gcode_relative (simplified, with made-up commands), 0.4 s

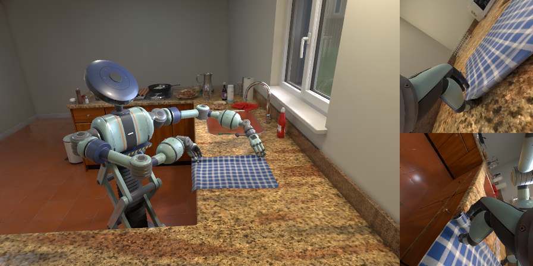R 296 325 24, 33 33 -89, -70 71 0, 34, tips 15 22 124, 21 72 125, 4 71 125, -13 71 121. L 562 602 24, 45 5 -89, -68 67 -31, 34, tips 15 -22 124, 21 -72 125, 4 -71 125, -12 -71 122. Camera 1242 -621 771, -64 66 -39, 73 68 -3

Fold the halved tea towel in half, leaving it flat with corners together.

T1 G91 G1 X-2.7 Y2.6 Z-0.7 A2.4 B1.7 C0.0 S35.0
T2 G91 G1 X-3.4 Y2.7 Z1.0 A5.0 B5.5 C0.2 S34.9
